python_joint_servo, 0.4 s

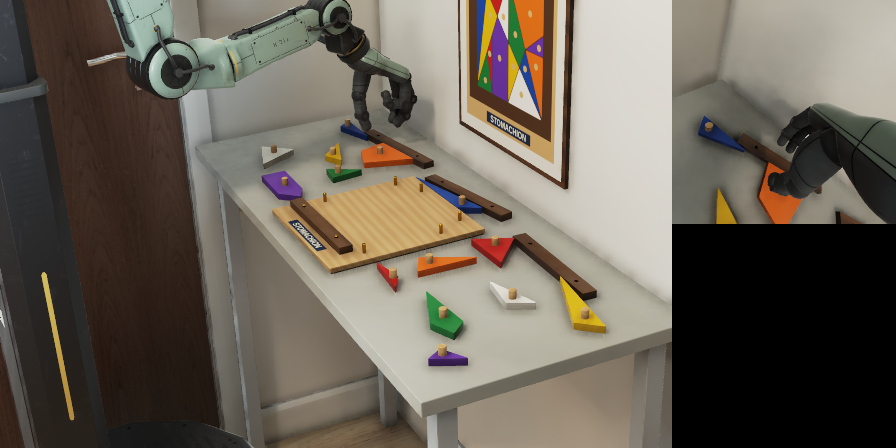R joints -8 6 93 -4 -65 8, 613 81 64, -4 0 -100, 100 2 -4, 46, tips 19 23 148, 31 89 150, 8 87 150, -14 48 80. Torso joints 767. Base. Camera -394 -1739 834, 40 81 -43, 88 -47 -6
arm.servo_j([-0.141, 0.109, 1.620, -0.076, -1.128, 0.137])
arm.gripper.move(0.046)
arm.move_thumb(0.019, 0.023, 0.148)
arm.move_index(0.031, 0.089, 0.150)
arm.move_middle(0.008, 0.087, 0.150)
arm.move_ring(-0.014, 0.048, 0.080)
torso.move(0.767)
base.move(0.000, 0.000, 0.000)

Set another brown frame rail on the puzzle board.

arm.servo_j([-0.172, 0.129, 1.559, -0.089, -1.055, 0.149])
arm.gripper.move(0.038)
arm.move_thumb(0.020, 0.026, 0.149)
arm.move_index(0.031, 0.086, 0.150)
arm.move_middle(0.008, 0.087, 0.151)
arm.move_ring(-0.013, 0.048, 0.080)
